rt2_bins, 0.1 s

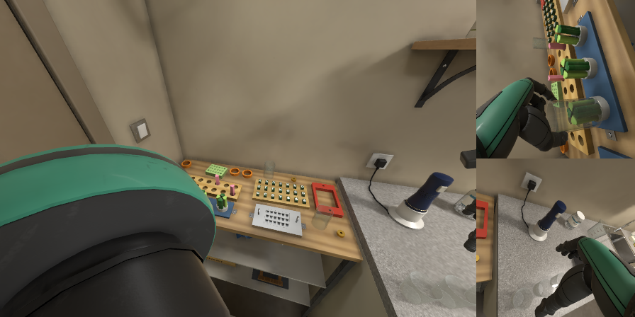R 562 -93 300, 0 0 -100, 100 0 0, 96, tips 15 -12 123, 21 106 124, 4 106 125, -13 107 122, -28 104 102. L 182 631 117, 27 61 -75, -92 40 -1, 34, tips 11 -14 124, 16 -81 126, 6 -45 62, -10 -43 56, -22 -42 51. Base. Head 51 34. Camera 59 69 612, 52 64 -57, 78 -63 -1

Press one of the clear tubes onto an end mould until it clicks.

0 128 128 128 128 128 128 0 128 128 128 128 128 128 128 128 128 128 128 128 128 128 128 128 128 128 128 128 128 204 128 128 128 128 128 128 128 128 128 128 128 128 128 128 128 128 128 128 128 128
